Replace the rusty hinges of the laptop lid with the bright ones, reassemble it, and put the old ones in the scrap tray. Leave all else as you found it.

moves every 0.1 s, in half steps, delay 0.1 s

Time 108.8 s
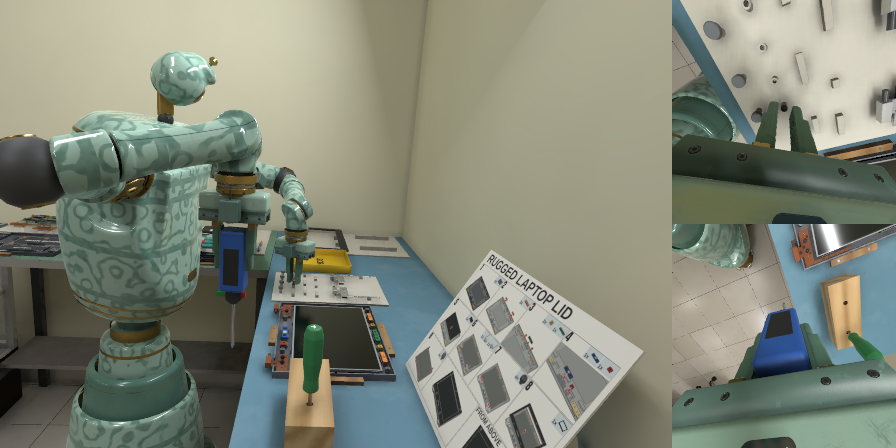C512 R462567432500600500600500494042e405525390 L479618564500600500589500454017e461553633

L499452461500532500500
L499466446500536500500e537472454
L501478439500538500500
L500488435500538500500
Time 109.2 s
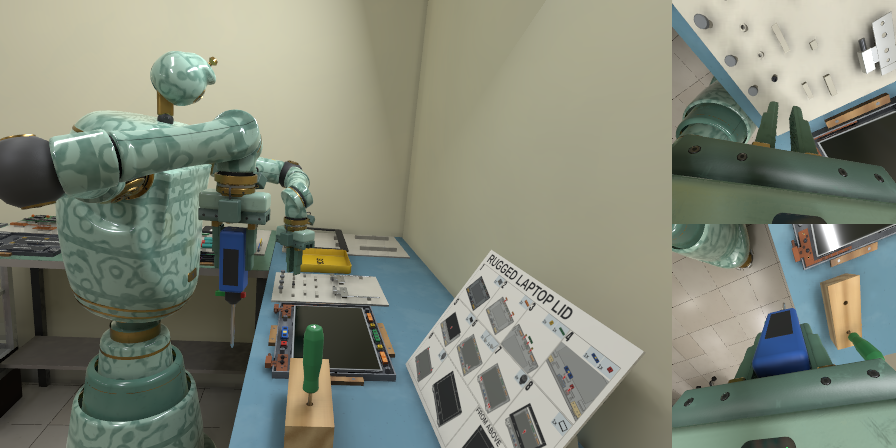C512 R462567432500600500600500494042e405525390 L479609555500600500575500434017e466547628

L500492434500536500500
L498496434500536500500
L498496434500536500500
L500496434500536500500
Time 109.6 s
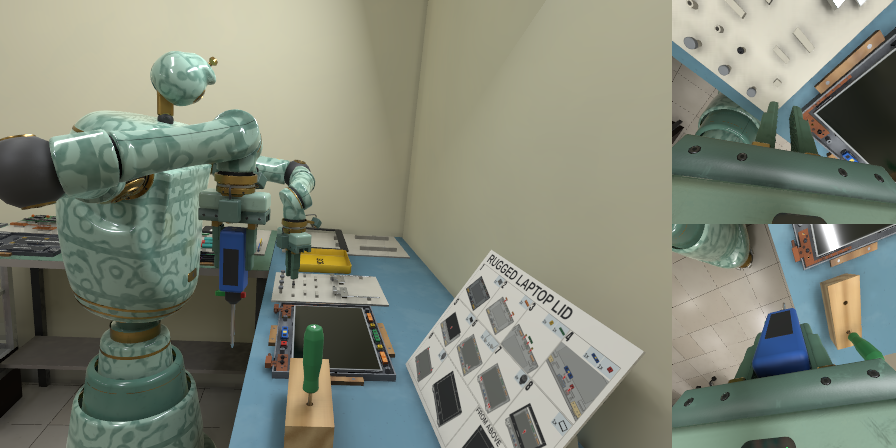C512 R462567432500600500600500494042e405525390 L479608541500600500554500416017e473545614

L500498434500538500500
L500500434500538500500
L500504434498536501500
L499514438498536501500
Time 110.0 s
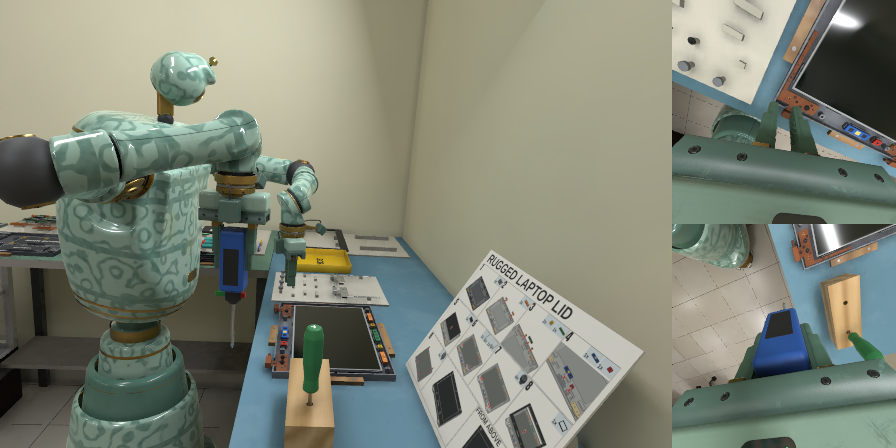C512 R462567432500600500600500494042e405525390 L479608527500600501529501404017e477543600

L499526446500534500500
L499536467499524498500
L499540488499514498500
L498526501
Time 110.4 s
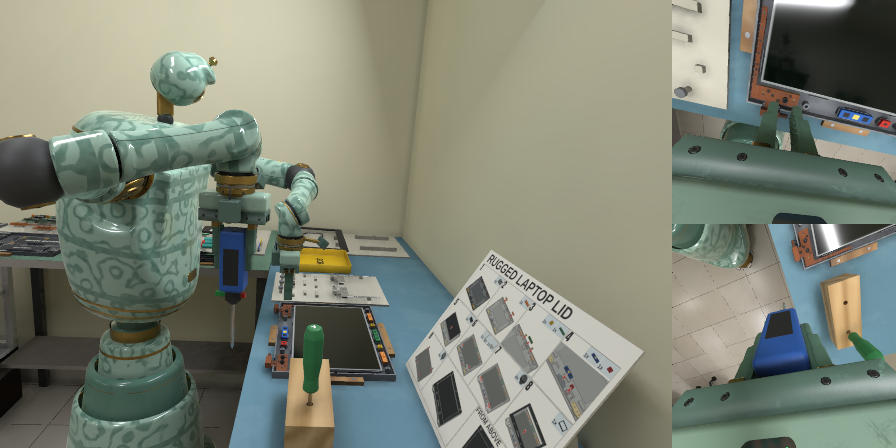C512 R462567431500600500600500494042e405525390 L479614517500600501508501400017e478545588

hold
L500500500
hold
L500502500
